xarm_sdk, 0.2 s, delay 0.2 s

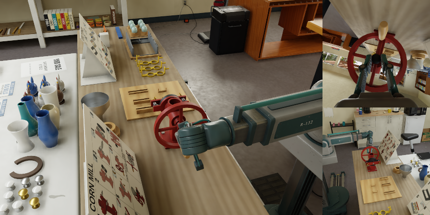R 506 -184 131, -30 -74 -60, 95 -14 -29, 24. Base. Camera 860 478 771, -30 -76 -58, -93 38 -1
arm.set_servo_cartesian([505.9, -184.0, 130.5, -153.8, 48.2, 101.8])
arm.set_gripper_position(216)
base.move(0.0, 0.0, 0.0)

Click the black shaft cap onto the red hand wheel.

arm.set_servo_cartesian([504.2, -195.6, 130.6, -154.1, 48.3, 101.6])
arm.set_gripper_position(0)
base.move(0.0, -0.2, 0.0)
